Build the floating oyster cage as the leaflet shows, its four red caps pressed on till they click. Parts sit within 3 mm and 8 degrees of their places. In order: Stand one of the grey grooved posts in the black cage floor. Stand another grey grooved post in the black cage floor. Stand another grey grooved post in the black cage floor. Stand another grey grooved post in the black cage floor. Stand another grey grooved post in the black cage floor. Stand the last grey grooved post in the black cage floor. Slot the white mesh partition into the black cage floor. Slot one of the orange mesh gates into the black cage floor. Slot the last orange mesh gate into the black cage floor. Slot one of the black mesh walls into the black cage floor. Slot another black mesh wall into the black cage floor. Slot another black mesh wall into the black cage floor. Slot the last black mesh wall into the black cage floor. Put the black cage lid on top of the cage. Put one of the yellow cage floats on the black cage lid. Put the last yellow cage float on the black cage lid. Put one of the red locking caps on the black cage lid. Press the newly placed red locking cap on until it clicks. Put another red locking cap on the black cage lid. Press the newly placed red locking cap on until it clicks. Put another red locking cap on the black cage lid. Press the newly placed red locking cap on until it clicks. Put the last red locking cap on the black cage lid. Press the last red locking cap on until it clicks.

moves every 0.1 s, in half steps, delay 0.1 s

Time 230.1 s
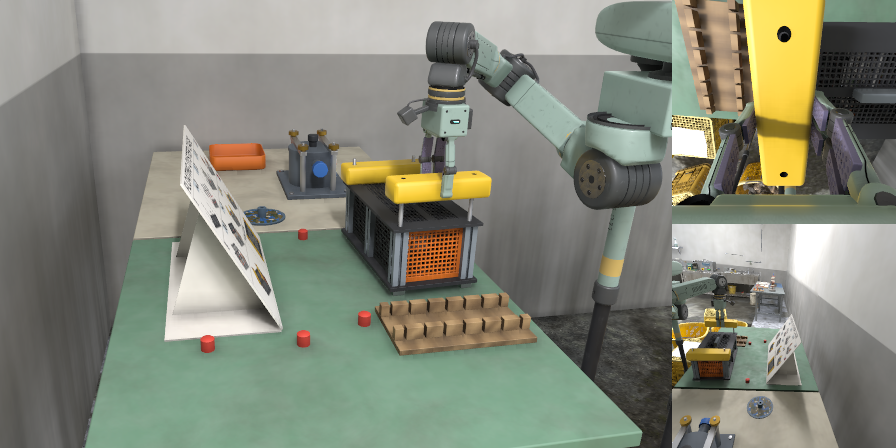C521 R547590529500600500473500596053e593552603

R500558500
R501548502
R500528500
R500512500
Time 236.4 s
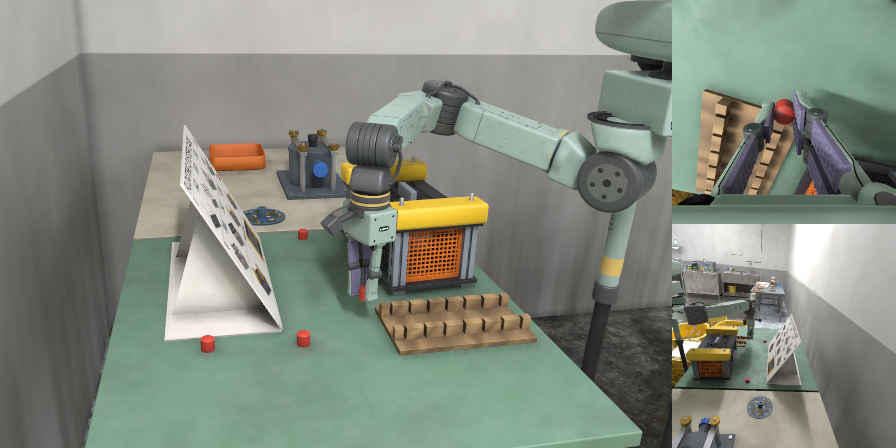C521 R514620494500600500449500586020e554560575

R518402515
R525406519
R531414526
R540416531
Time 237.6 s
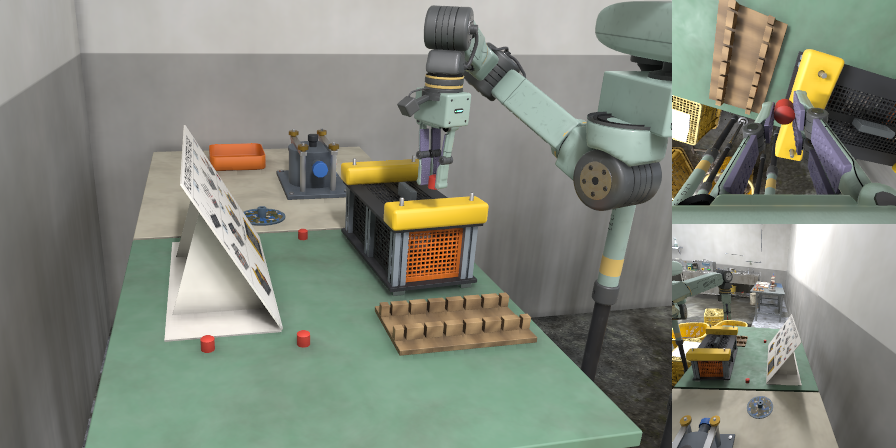C521 R547581521499600500449500586020e585548598

R580490565e591510548
R575510562e603508545
R554528543e578516534
R531538526e555512522
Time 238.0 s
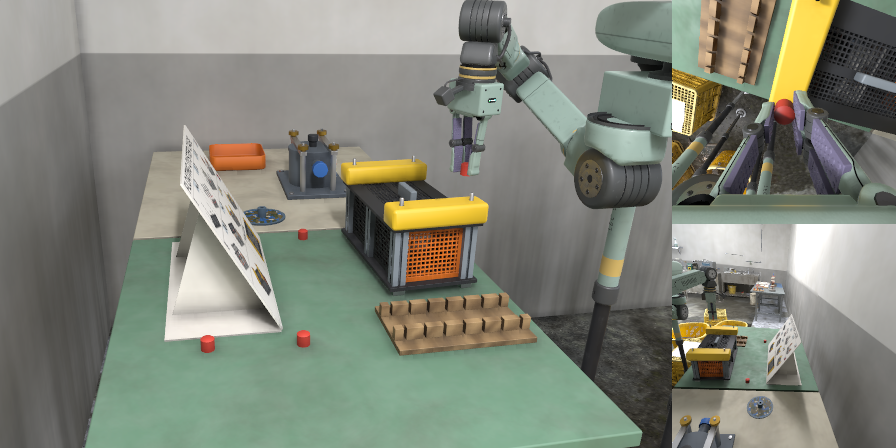C521 R562581533499600500449500586020e604550607

R512536511e537500509
R503526503e524492503
Re513494502
R500504500
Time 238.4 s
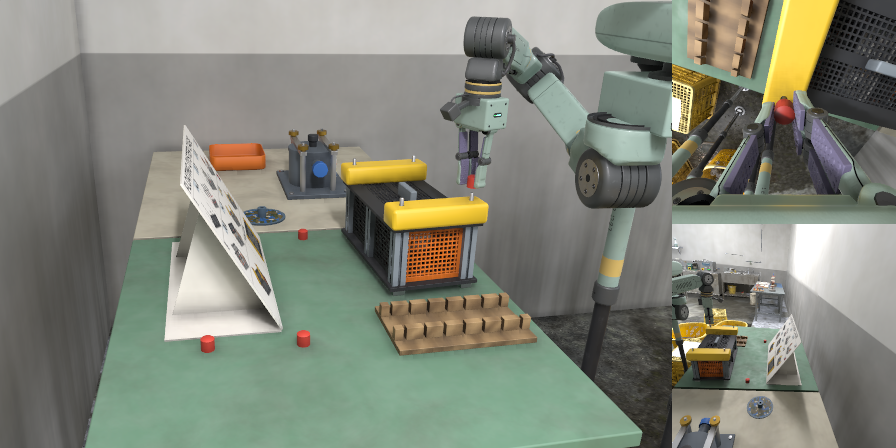C521 R564587534500600500449500586020e610550608

hold
hold
R500506500
R499512498
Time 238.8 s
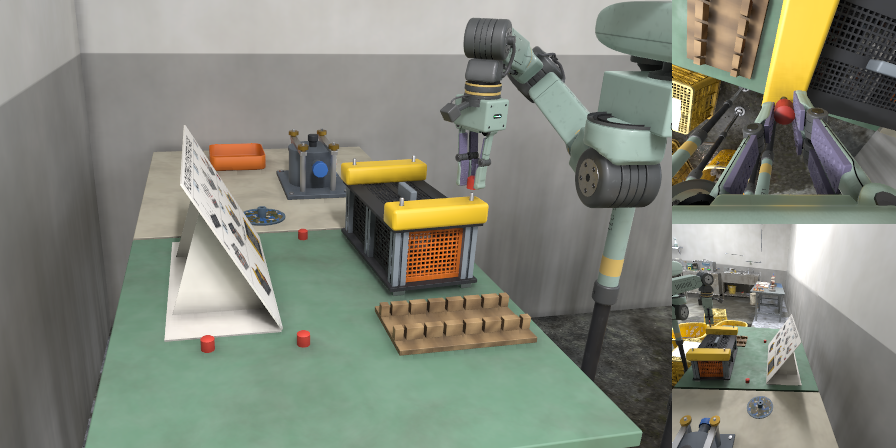C521 R564588534500600500449500586020e610550608

R499514498
R500514500
R500514500
R500516500
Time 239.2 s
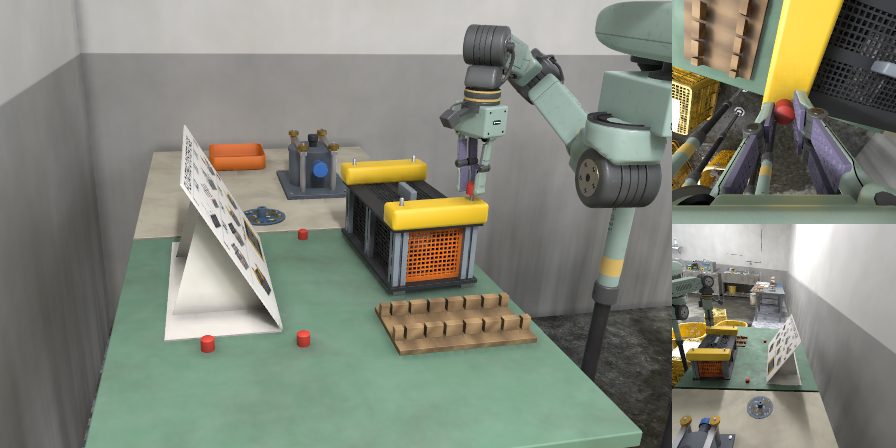C521 R564591534500600500449500586020e610551608

R500518500
R500516500
R500516500
R500520500
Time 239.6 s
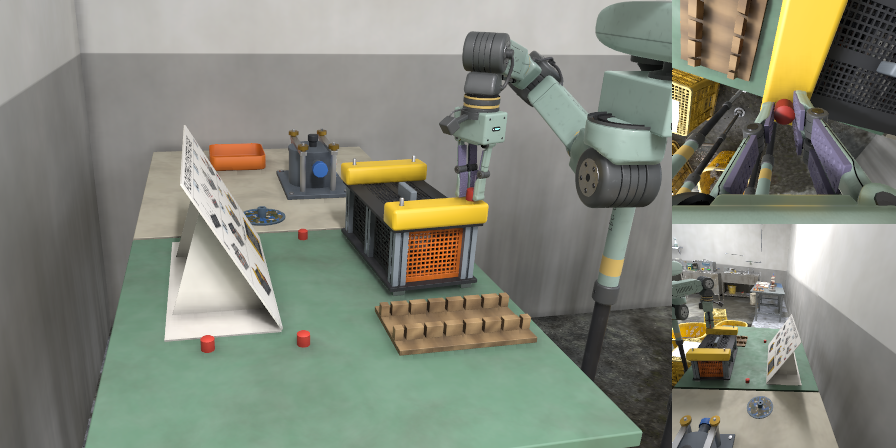C521 R564593534500600500449500586020e610552609

R500524500
R500528500
R500526500
R500522500
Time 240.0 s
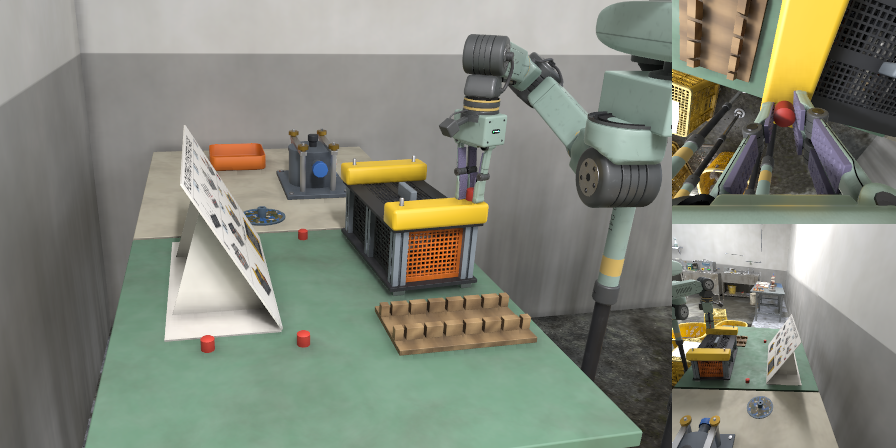C521 R564594534500600500449500586020e610553609

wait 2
R500516500
R500510500
R500502500
R500498500
R500496500
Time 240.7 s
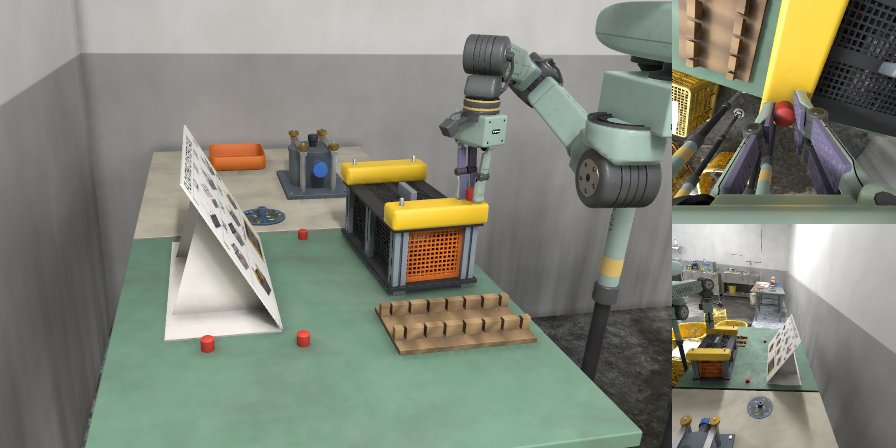C521 R564594534500600500449500586020e610553609

hold
hold
hold
R500490500
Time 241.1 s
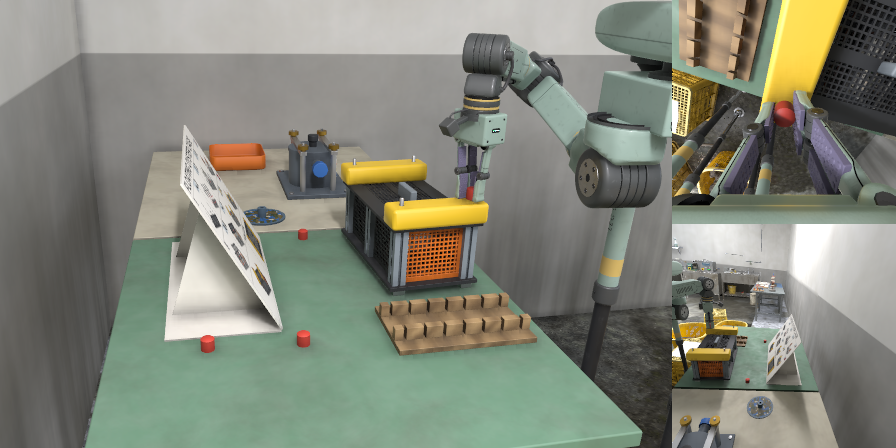C521 R564593534500600500449500586019e610552609

R500480500
R500476500
R500478500
R500484500
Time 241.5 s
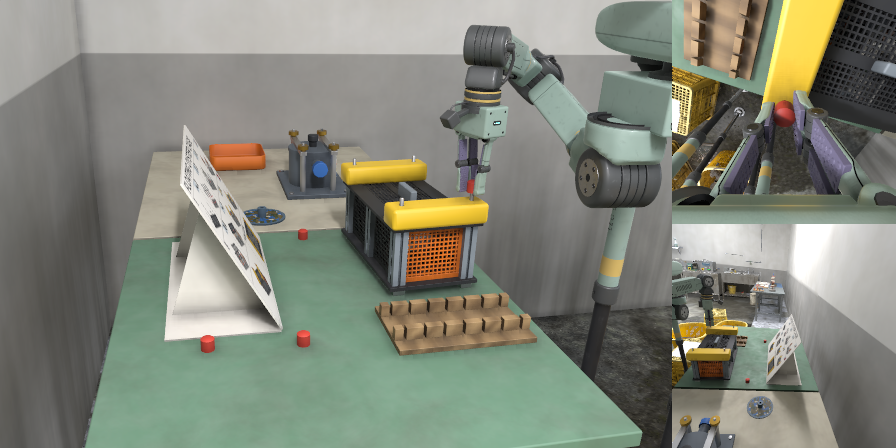C521 R564589534500600500449500586019e610550608

R500494500
hold
hold
R500506500
R500512500
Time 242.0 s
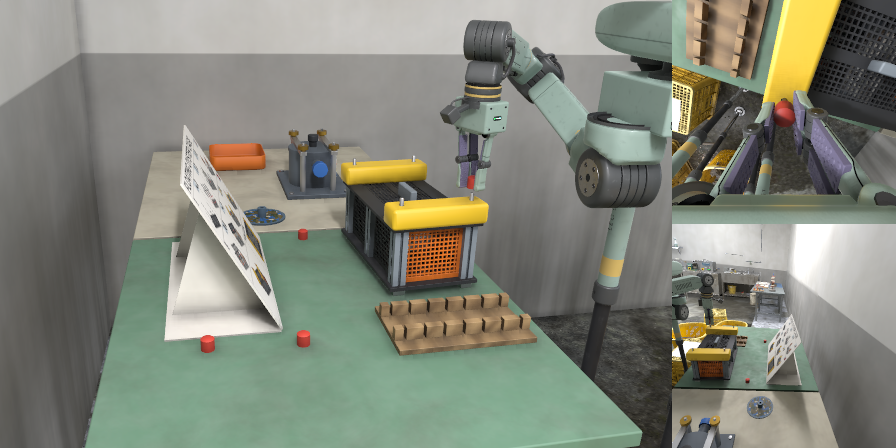C521 R564588534500600500449500586019e610550608

R500514500
R500512500
R500512500
R500514500
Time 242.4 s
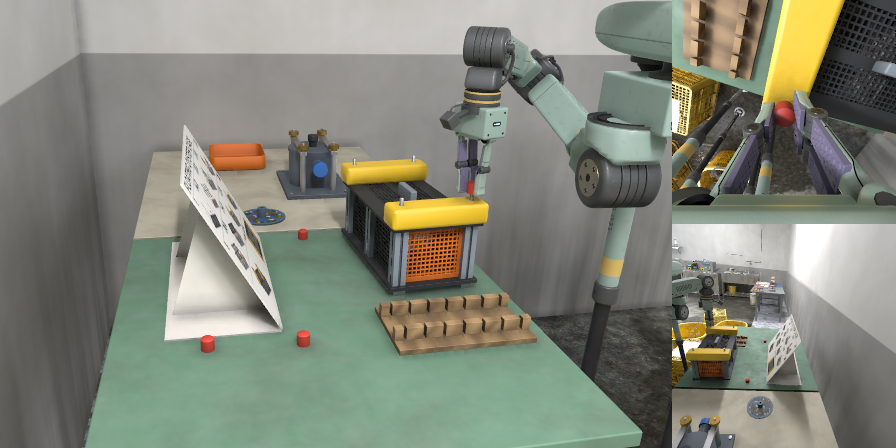C521 R564591534500600500449500586019e610551608

R500514500
R500514500
hold
hold
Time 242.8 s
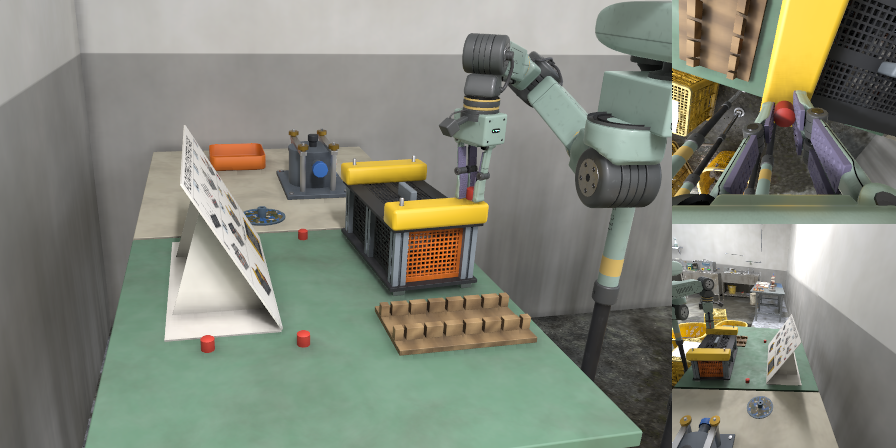C521 R564594534500600500449500586019e609552609

R500502500500500500522
hold
hold
hold
